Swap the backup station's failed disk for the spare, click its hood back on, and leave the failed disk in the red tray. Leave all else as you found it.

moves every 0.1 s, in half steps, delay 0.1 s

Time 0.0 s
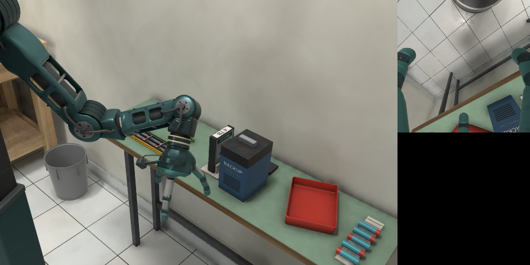C534 R492694459500600500532500595148t500416653i573542653m427542653e433650480

hold
R503498517503492501500t500506500i495497500m505497500
R506496543504480500500t500512500i490494500m510494500
R508492578507466501500i490494500m510494500
R508488608510452501500t500509500i491495500m509495500
R503484627511442503500t500506500i491495500m509495500
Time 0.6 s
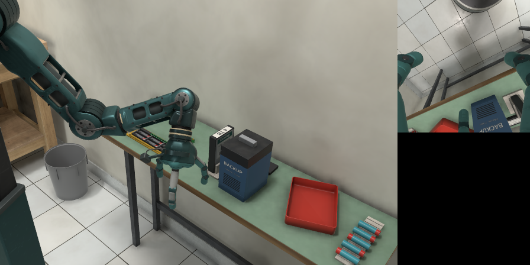C534 R493693474499600505509495599126t500428653i562536653m438536653e432650486

R494482632511438503500t500505500i491495500m509495500
R485480632510434501500t500505500i491495500m509495500
R478480627510434501500t500507500i491495500m509495500
R468480626510432501500t500508500i492495500m508495500
R459480627507432501500t500508500i496498500m504498500
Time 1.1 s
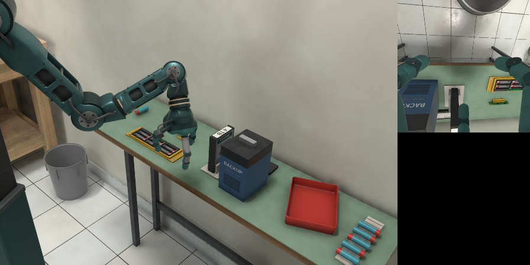C534 R488688508492599510452487586099t500438653i549528653m451528653e427652498

R451478624507430501500t500508500i497498500m503498500
R443478619504430500500t500502500i493496499m507496499
R436478614504428500500t500518498i471483493m529483493
R427476610503426498500t500501500i501500500m499500500
R421474604504424495500t500508499i497498500m503498500
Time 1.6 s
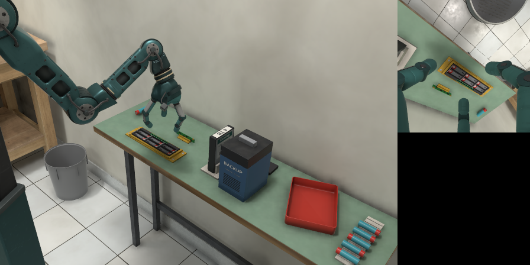C534 R470681542487599505406486532068t500451652i534520651m466520651e418654508

R415474601503422494500t500494500i515509502m485509502
R408474593503422494500
R402472587502422492500
R400472579503424489500
R401474572502426487500
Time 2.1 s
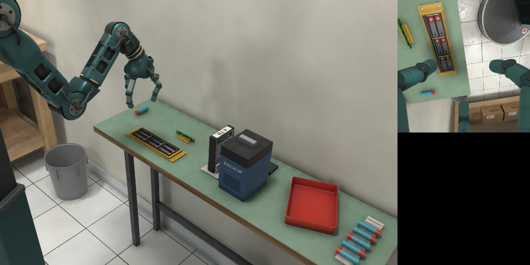C534 R448674564493600500405493468087t500448652i545526652m455526652e406656515

R414476555503436489500
R435482539502452492500
R461490520502472496500
R484496509
hold
